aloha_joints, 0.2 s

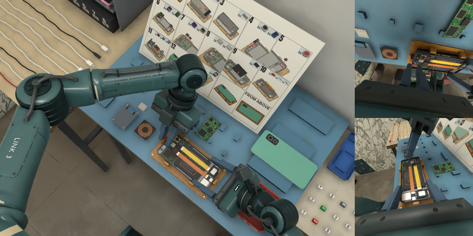R joints 47 26 -69 94 -92 44 -46, 430 75 42, 1 84 -55, 100 0 2, 64. L joints 70 37 -80 76 99 -105 39, 433 209 55, -51 -8 -86, 0 -100 9, 13. Torso joints 377. Base. Camera 260 39 861, 27 21 -94, 63 -78 1
[1.225, 0.637, -1.397, 1.329, 1.719, -1.835, 0.686, 0.12, 0.813, 0.460, -1.198, 1.638, -1.599, 0.773, -0.803, 0.58, 0.377, 0.000, 0.000, 0.000]

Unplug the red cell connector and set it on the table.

[1.241, 0.624, -1.400, 1.168, 1.682, -1.863, 0.535, 0.10, 0.812, 0.453, -1.213, 1.616, -1.610, 0.785, -0.795, 0.58, 0.376, 0.000, 0.000, 0.000]
